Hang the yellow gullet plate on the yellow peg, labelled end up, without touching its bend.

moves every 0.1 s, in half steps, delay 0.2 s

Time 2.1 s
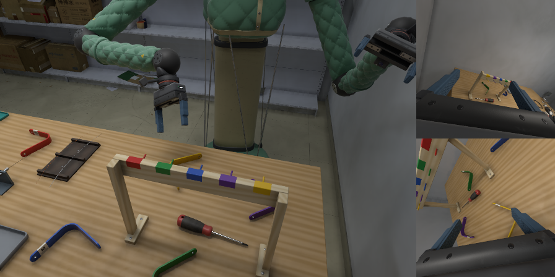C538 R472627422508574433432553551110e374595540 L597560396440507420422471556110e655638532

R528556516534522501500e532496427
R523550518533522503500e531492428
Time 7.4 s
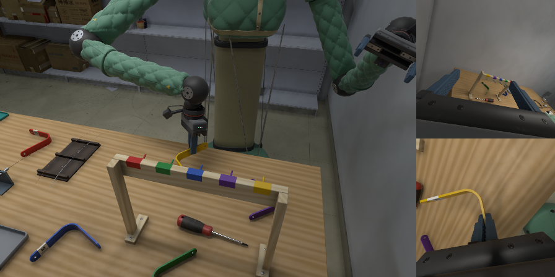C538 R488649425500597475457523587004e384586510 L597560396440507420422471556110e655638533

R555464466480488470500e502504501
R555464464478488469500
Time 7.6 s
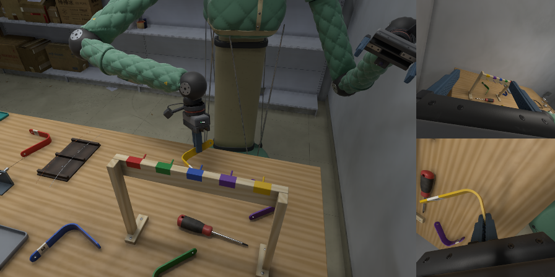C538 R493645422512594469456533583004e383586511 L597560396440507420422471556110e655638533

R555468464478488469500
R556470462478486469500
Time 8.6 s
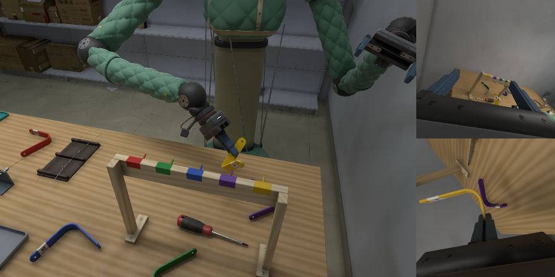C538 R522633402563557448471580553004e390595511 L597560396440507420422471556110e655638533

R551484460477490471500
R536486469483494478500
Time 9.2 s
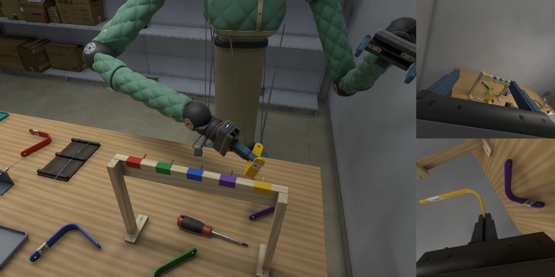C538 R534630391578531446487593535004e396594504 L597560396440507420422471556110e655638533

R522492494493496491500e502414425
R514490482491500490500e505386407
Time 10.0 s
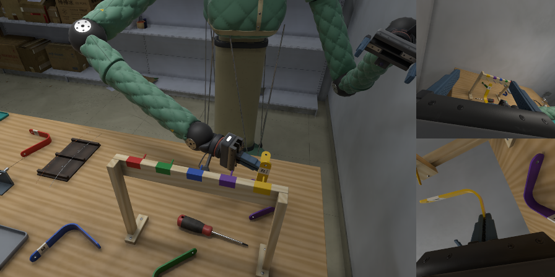C538 R538629380585508447503598520004e401568480 L597560396440507420422471556110e655638533

R495500481
hold
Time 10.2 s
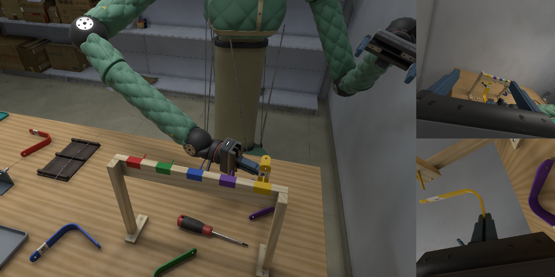C538 R537629378585506448505598519004e403566478 L598560396440507420422471556110e655638533

R498496499
hold
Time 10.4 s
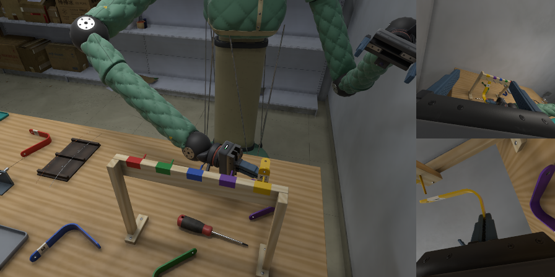C538 R537630377585505448505598519004e404566477 L597560396440507420422471556110e655638533

hold
R499498497
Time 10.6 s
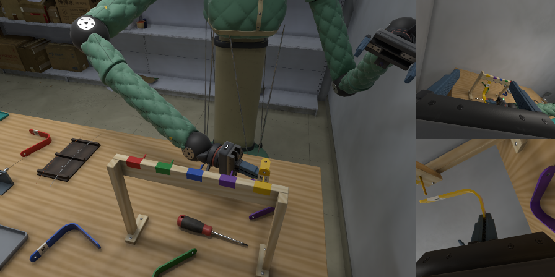C538 R537629377585505448505598519004e404566477 L598560396440507420422471556110e655638533

R499498491
R498498488
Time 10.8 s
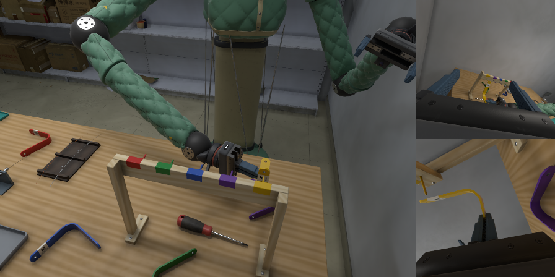C538 R537630376585505448505598519004e404566477 L598560396440507420422471556110e655638533

R497498490
R495500491
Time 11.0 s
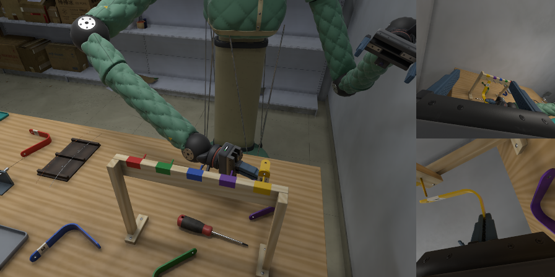C538 R537630375585505448505598519004e405566476 L598560396440507420422471556110e655638533

R496500490
R496500488
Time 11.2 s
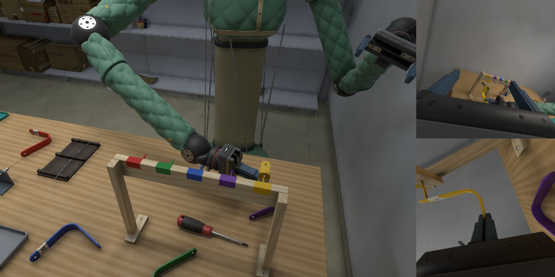C538 R536630373585505448505598519004e406565475 L598560396440507420422471556110e655638533

R495498485
R494502483495500502500
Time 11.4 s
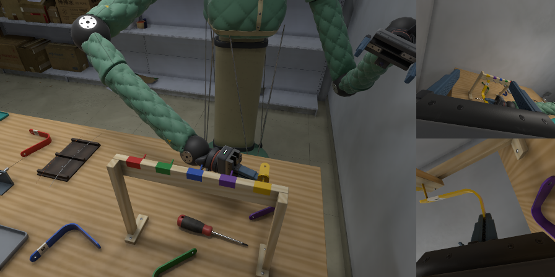C538 R536630372585505448505598519004e407565475 L598560396440507420422471556110e655638533

R492504477490500503500
R492510473485500505500e534504479
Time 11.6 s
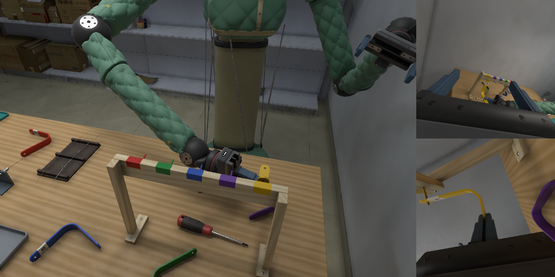C538 R535631369585505448504598517004e408564474 L598560396440507420422471556110e655638533

R489514468478500506500e538508481
R490514466474500507500
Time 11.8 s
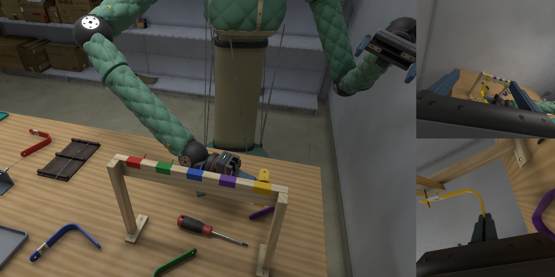C538 R534632367585504448503599513004e410565472 L598560396440507420422471556110e655638533

R489514468469502507500
R490514470468502509500
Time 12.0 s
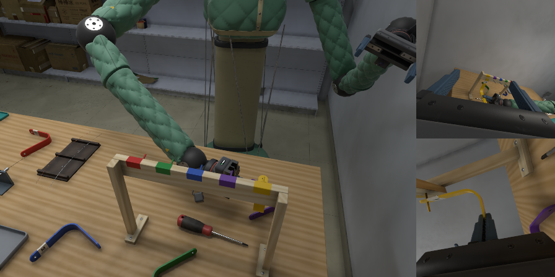C538 R533634363585501448501600504004e413566471 L598560396440507420422471556110e655638533

R493510475473500508500
R493504484483500504500
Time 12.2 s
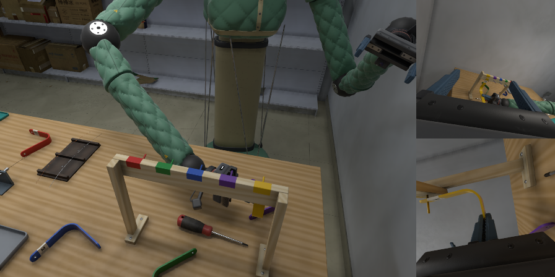C538 R532636360585498447498600492004e416569471 L598560396440507420422471556110e655638533

hold
hold
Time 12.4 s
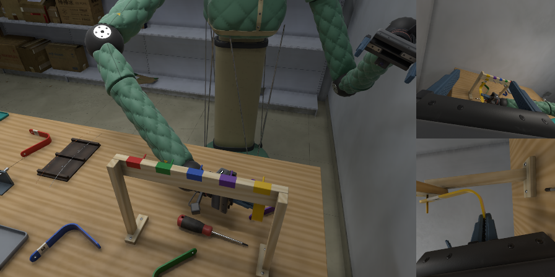C538 R532637357585496448496599485004e418571470 L598560396440507420422471556110e655638533

hold
hold
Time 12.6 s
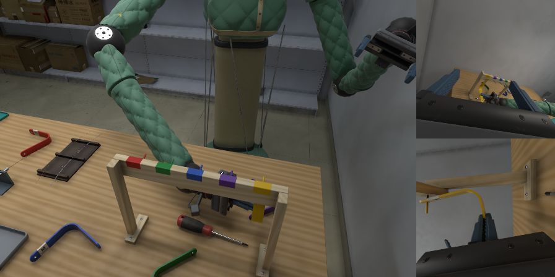C538 R532637357585496448496599485004e418571470 L598560396440507420422471556110e655638533

R499496504500500500538
hold
hold
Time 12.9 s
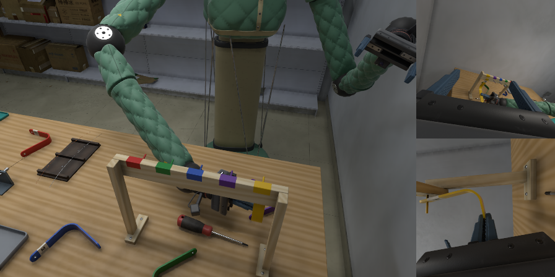C538 R532637357585496448496599485004e418571470 L598560396440507420422471556110e655638533

R499498502
hold
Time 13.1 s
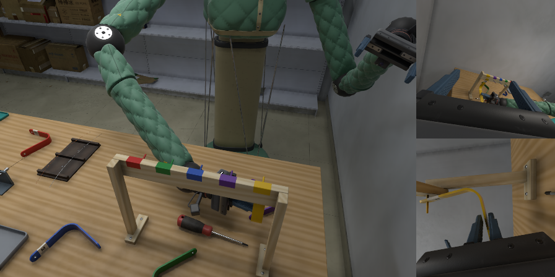C538 R532637357585496448496599485035e417571470 L598560396440507420422471556110e655638533

hold
R496498505
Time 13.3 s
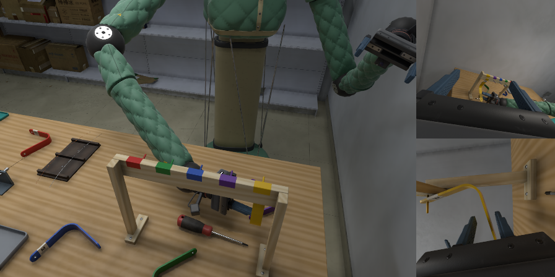C538 R532637357585496448496599485042e418571470 L598560396440507420422471556110e655638533

R481498514
R466498525e484494507
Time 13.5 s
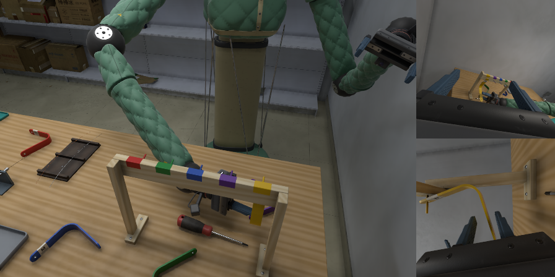C538 R532637358585496448496599485042e418571470 L598560396440507420422471556110e655638533

R448496544e462490519
R442492559e446490532
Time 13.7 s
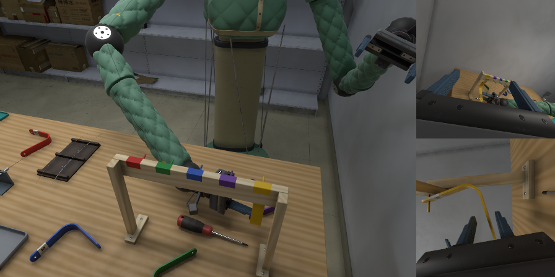C538 R528637360585496448496599485042e414570472 L598560396440507420422471556110e655638533

R448486580e435494545
R467476592500500500540e436496547
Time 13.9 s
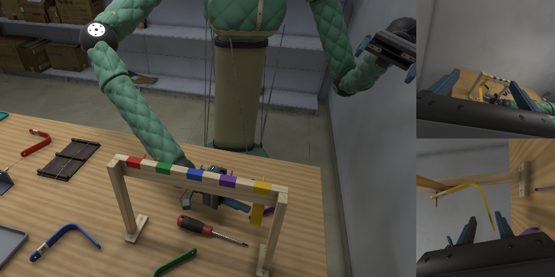C538 R521637367585496447495599485042e407569476 L598560396440507420422471556110e655638533

R486472589500500500540e445498545
R499474577500498500540e462504534
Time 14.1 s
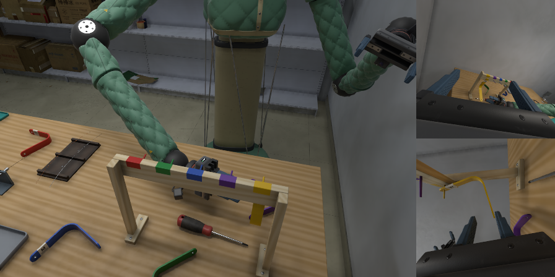C538 R519635374585496447495599485042e399568482 L597560396440507420422471556110e655638533

R506478554498498499540e478502521
R505486536498498499537e489500511
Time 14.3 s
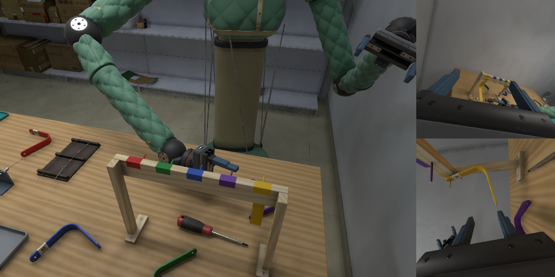C538 R518632383585496447495599485073e394568487 L597560397440507420422471556110e655638533

R505490519e501498498
hold
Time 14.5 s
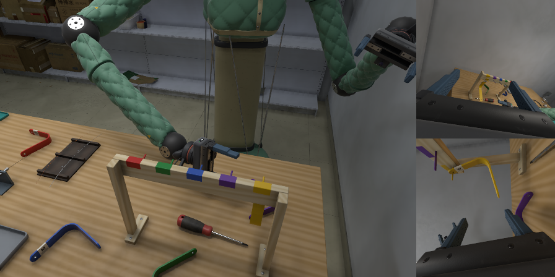C538 R519631387585496448495599485105e391569489 L597560396440507420422471556110e655638533

R501496503500500500500
hold
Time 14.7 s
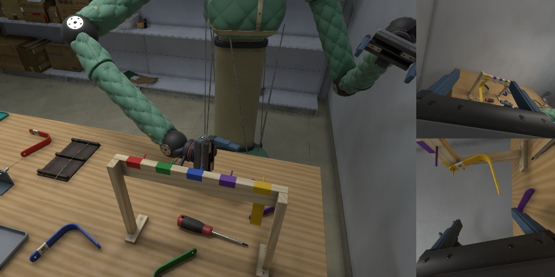C538 R519631387585496448496599485110e391568490 L597560396440507420422471556110e655638533

hold
hold
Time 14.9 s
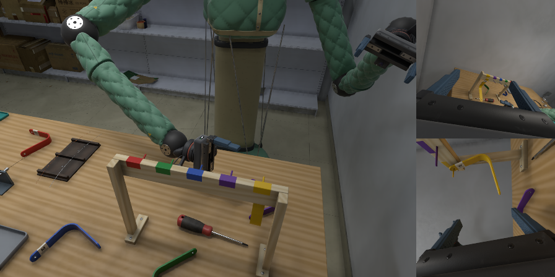C538 R519631387585496448495599485110e391568490 L597560396440507420422471556110e655638533

hold
hold
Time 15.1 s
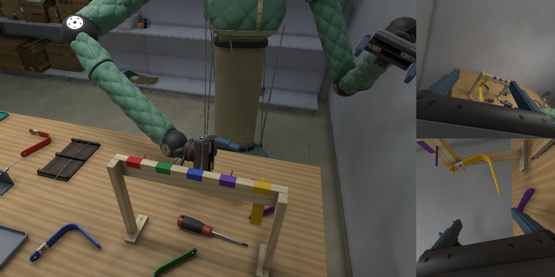C538 R519631387585496448496599485110e391568490 L597560396440507420422471556110e655638533

hold
hold
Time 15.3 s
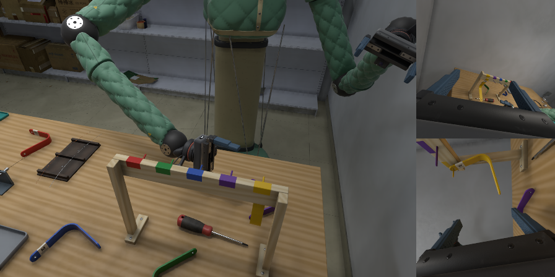C538 R519631387585496448496599485110e391568490 L597560396440507420422471556110e655638533

hold
hold
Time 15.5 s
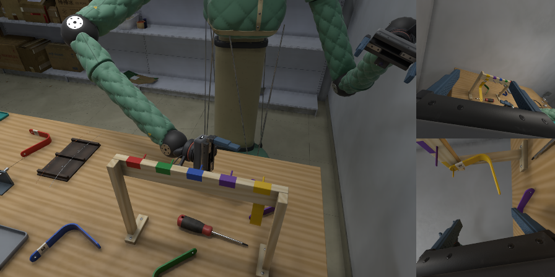C538 R519631387585496448496599485110e391568490 L597560396440507420422471556110e655638533

done
